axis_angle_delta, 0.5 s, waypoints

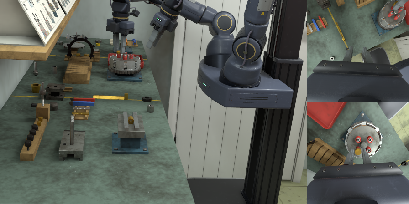R 533 -12 113, 0 -1 -100, -74 67 0, 24. L 428 238 194, 36 -22 -91, -51 -86 1, 30. Base. Camera 606 1759 507, -12 -94 -33, -99 11 7

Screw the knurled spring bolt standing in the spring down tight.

right position: 0.0 0.0 -0.1; rotation: 0.02 -0.02 -1.00 14.4; gripper: 0.0
left position: 0.0 0.0 0.0
base: 0.0 0.0 0.0
